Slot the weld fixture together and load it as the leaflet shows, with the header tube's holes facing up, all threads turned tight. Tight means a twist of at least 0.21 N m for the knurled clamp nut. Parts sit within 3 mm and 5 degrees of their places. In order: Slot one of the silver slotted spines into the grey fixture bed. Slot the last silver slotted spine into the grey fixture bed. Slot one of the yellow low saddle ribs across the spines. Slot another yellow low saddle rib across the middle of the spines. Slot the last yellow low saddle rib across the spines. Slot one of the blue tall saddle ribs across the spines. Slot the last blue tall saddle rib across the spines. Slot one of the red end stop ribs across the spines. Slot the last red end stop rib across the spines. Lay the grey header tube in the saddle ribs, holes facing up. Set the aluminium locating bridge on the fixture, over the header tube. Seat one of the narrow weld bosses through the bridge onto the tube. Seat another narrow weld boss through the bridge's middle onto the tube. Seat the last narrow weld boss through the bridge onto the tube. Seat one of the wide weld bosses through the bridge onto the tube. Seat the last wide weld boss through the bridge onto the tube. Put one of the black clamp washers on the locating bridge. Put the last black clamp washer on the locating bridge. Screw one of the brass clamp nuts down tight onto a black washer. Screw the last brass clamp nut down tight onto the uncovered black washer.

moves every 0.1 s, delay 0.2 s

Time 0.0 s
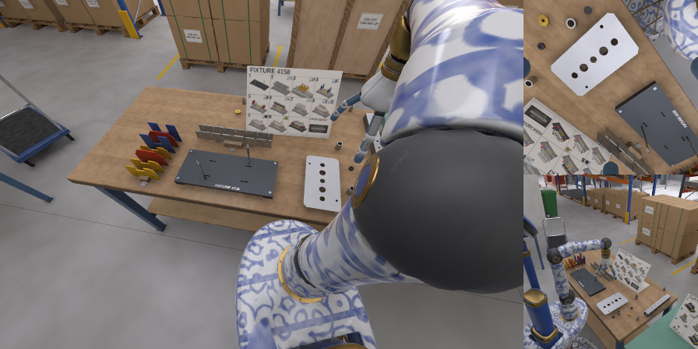C556 R562583340500600500402500480142t500418647i571541647m429541647e530527265

hold
B500502499
B501508496
B503516491
B505524486
B506531482
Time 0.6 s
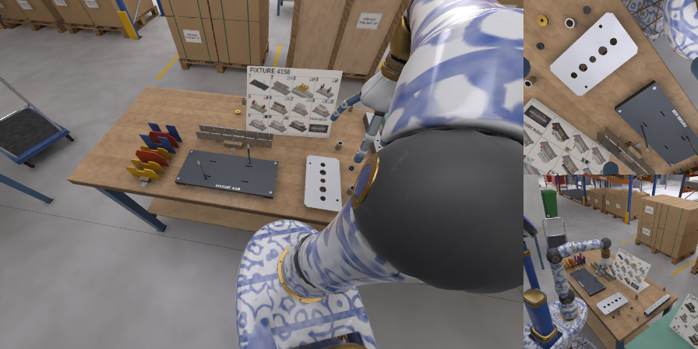C556 R562583340500600500402500480142t500418647i571541647m429541647e530527265

B507538478
B509545474
B510550471
B511554469
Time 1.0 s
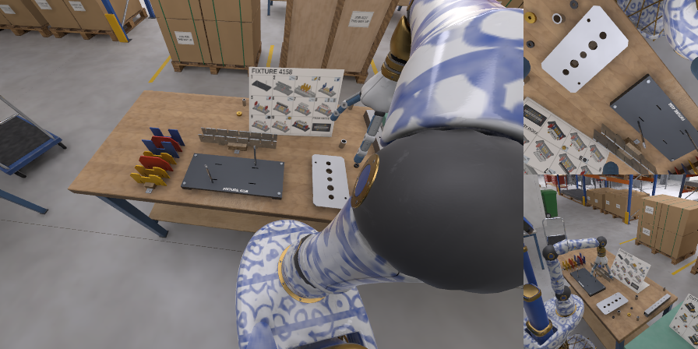C556 R562583340500600500402500480142t500418647i571541647m429541647e532527265

B512557467
B512559466
B512559466
B512559466
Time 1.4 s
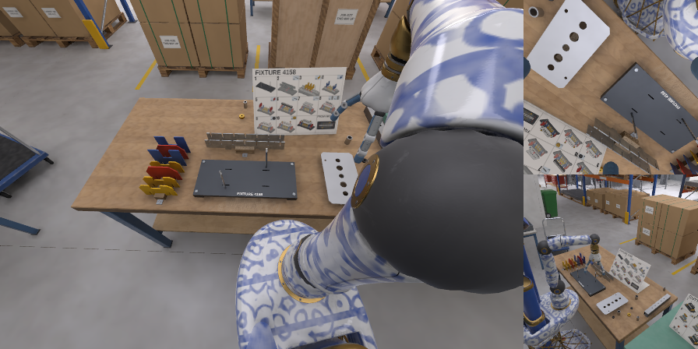C556 R562583340500600500402500480142t500418647i571541647m429541647e533527265

B512557467
B511554469
B510550471
B509545474
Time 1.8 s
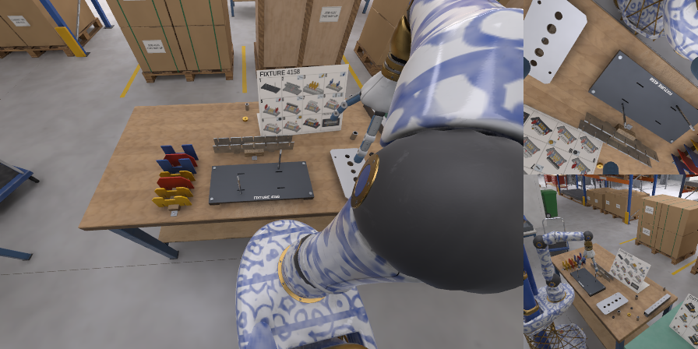C556 R562583340500600500402500480142t500418647i571541647m429541647e533527265

B508539478
B506533482
B504525486
B503517490
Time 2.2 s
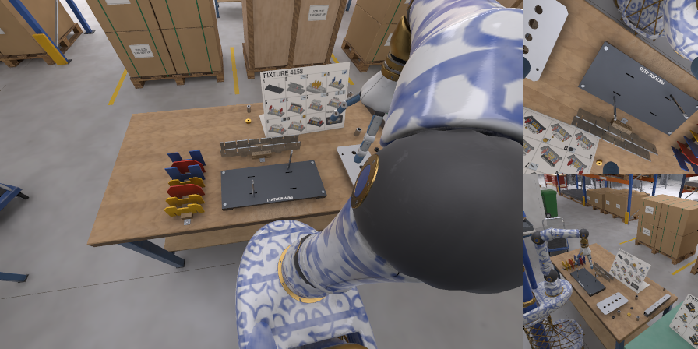C556 R562583340500600500402500480142t500418647i571541647m429541647e532527265

B502508495
hold
hold
hold
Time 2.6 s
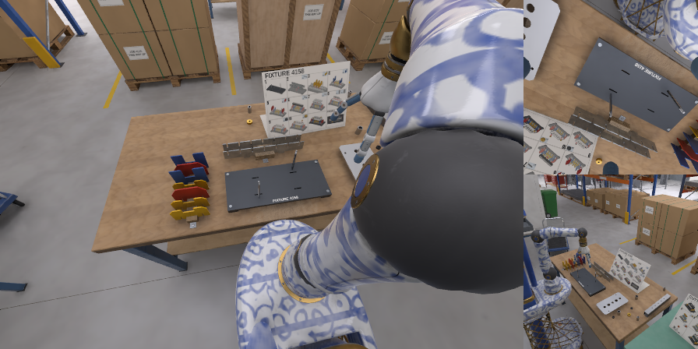C556 R562583340500600500402500480142t500418647i571541647m429541647e530527265

hold
hold
R497503503500502500500t500501500i499500500m501500500
R493506507500505500500t500507500i494497500m506497500
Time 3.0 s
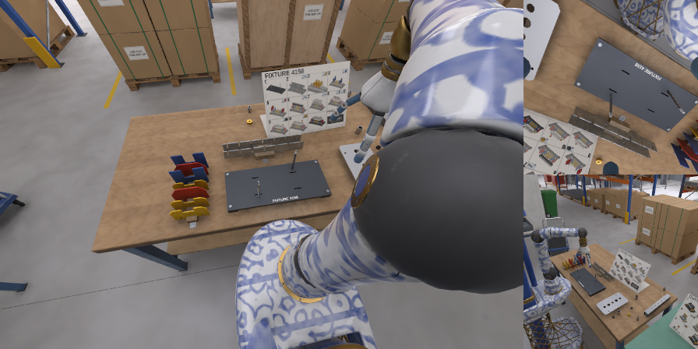C556 R562583340500600500402500480142t500418647i571541647m429541647e530527265

R489510511500508500500t500512500i490494500m510494500
R487513513500510500500t500511500i491494500m509494500
R484516516500513500500t500509499i491495499m509495499
R481518519500515500500t500506500i491495500m509495500
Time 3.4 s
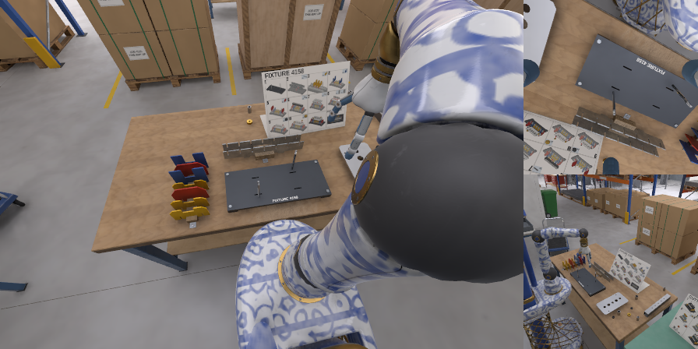C556 R559586343500600500401500489128t500428647i562536647m438536647e530527266

R479520521500516500500t500505500i490495500m510495500
R478521522501517500500t500505500i490494500m510494500
R477521523501517500500t500507500i490494500m510494500
R477521522501517500500t500508500i490494500m510494500
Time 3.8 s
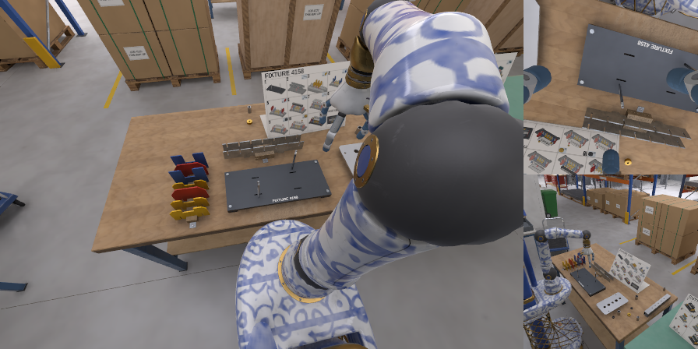C556 R551594351500600500401500511106t500436647i551530647m449530647e532526271

R478521522501517501500t500508500i490494500m510494500
R478521522501517501500t500508500i490494500m510494500
R477521522500517500500t500508500i490494500m510494500
R477522523500517500500t500508500i489494500m511494500
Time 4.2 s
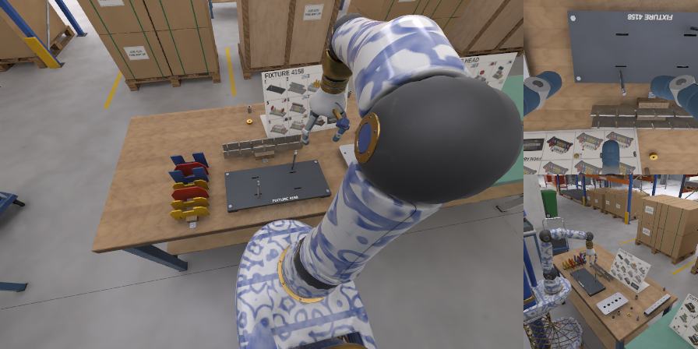C556 R541603360500600500406500535081t500446647i539523647m461523647e534527279

R478522523501517500500t500511500i489494500m511494500
R478522522501517501500t500512500i489494500m511494500
R478521522501518500500t500512500i489493500m511493500
R477521522501518500500t500512500i495497500m505497500
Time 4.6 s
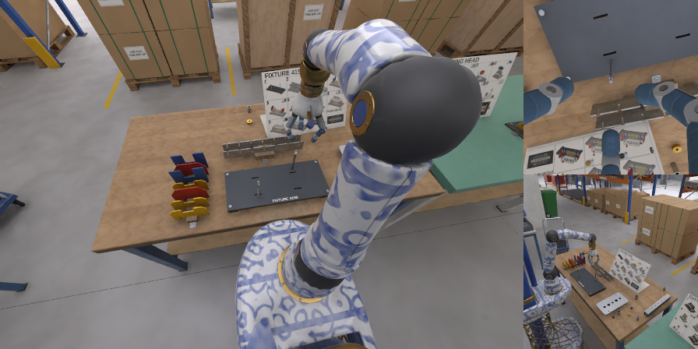C556 R532612369500600499418501557053t500458647i527516647m473516647e536529290

R477521522501517500500t500513500i495497500m505497500
R478521522501517501500t500513500
R478522522501517501500t500503498i493496497m507496497
R478522522501517500500t500510495i484491492m516491492
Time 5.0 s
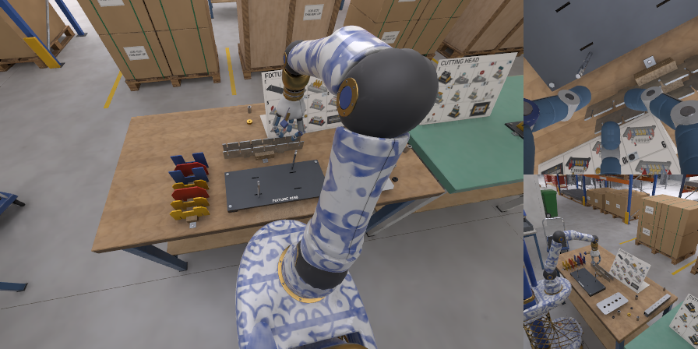C556 R522621378500600500435501576030t500474647i519511647m481511647e536532301

R478521522501517500500t500502499i498499499m502499499
R478521523501517500500t500508498i494497497m506497497
R478523522501517500500t500511496i490494494m510494494
R479524521501516500500t500512495i487493492m513493492
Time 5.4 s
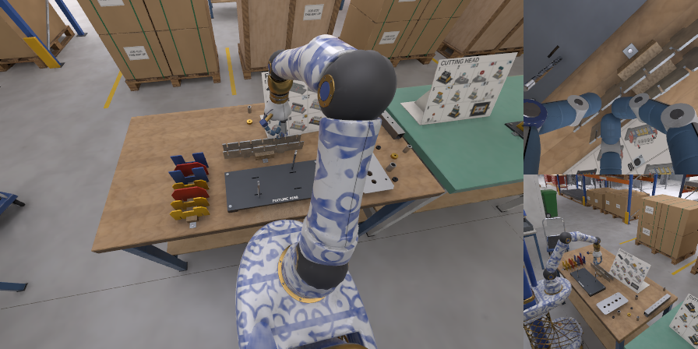C556 R513630388500600500456500590011t500482644i510506643m490506643e533538313

R483525517501513500500t500494504i510506505m490506505
R486526514501511501500
R491525509501507501500
R495522505500504500500
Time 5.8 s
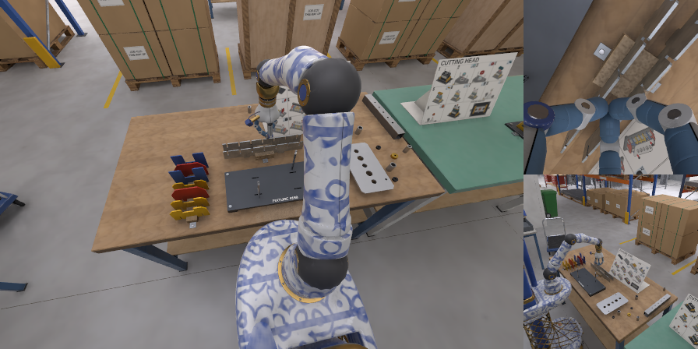C556 R504640396500600500476500597008t500486644i509505643m491505643e528545324

R499517502
R500513500
R500507499
hold
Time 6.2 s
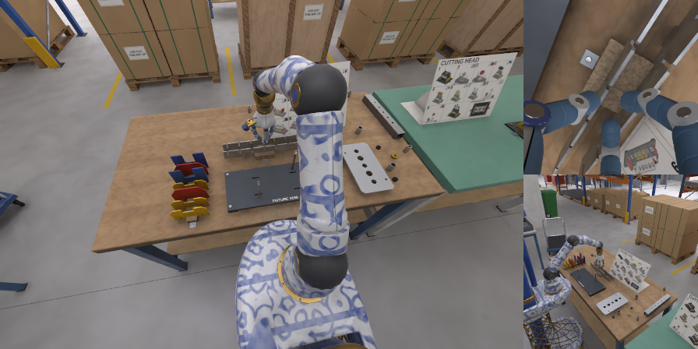C556 R502649398500600499482501598022t500481647i516509646m484509646e526550329

hold
hold
R500506501501500500500
R501514501
R501521501
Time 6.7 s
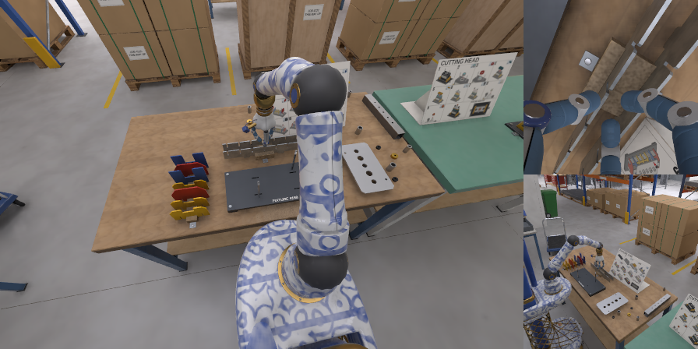C556 R502650397500600500481500598022t500481647i516510646m484509646e526550330

R500524501
R500521500
R500515499
R500507500
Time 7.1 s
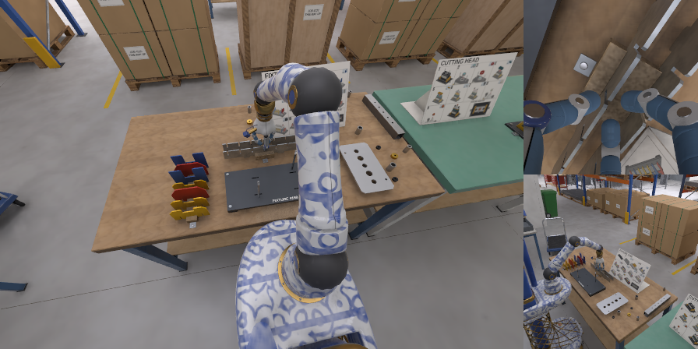C556 R502658398500600500481500598022t500481647i516510646m484509646e525553332

R500503500
hold
R501500499500500501500
hold
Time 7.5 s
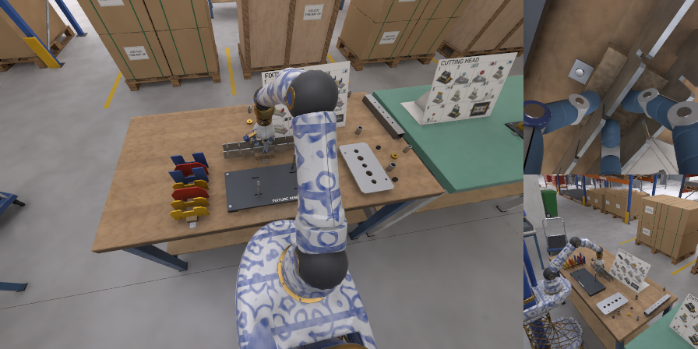C556 R502662398500600500481500598022t500481647i516510646m484509646e525555334

R500499500
hold
hold
hold
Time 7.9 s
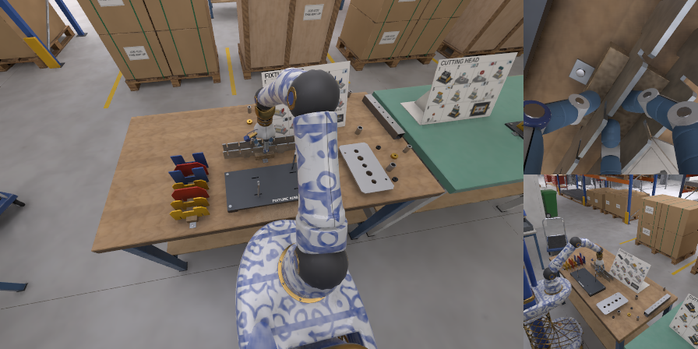C556 R502662398499600500481499598022t500481647i516510646m484509646e526555334

R499499500
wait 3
Rt500505500i496498500m504498500
hold
Rt500505500i496497500m504497500
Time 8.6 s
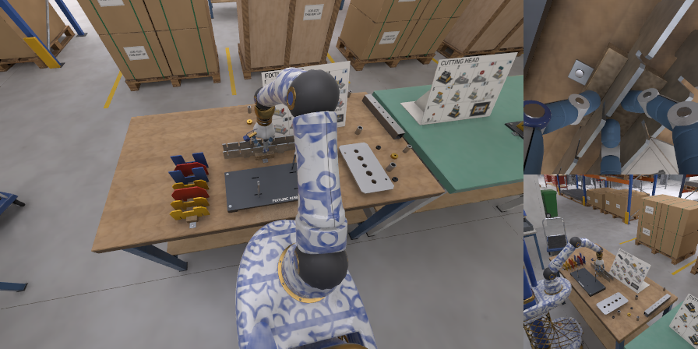C556 R502662398499600500481499598022t500481647i516510646m484509647e525555334

Rt500505500i496497500m504497500
Rt500505500i496497500m504497500
Rt500500499i495498500m505498500
Rt500499500i495497500m503499500
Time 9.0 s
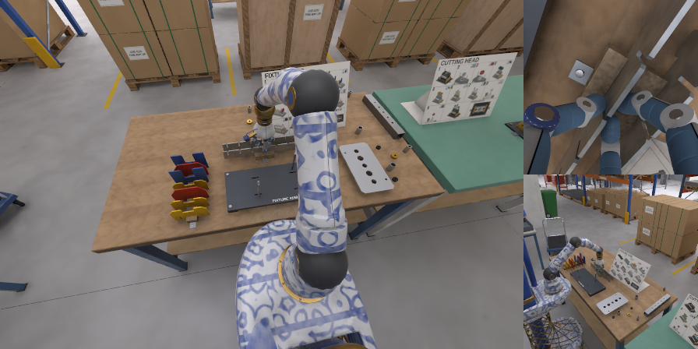C556 R502662398499600500481499598010t500488647i512506647m488506647e525555334

Ri495497500m500500499
Ri497498499m501499499
Rt500511494i488492491m513492492
Rt500521488i477486480m525486482
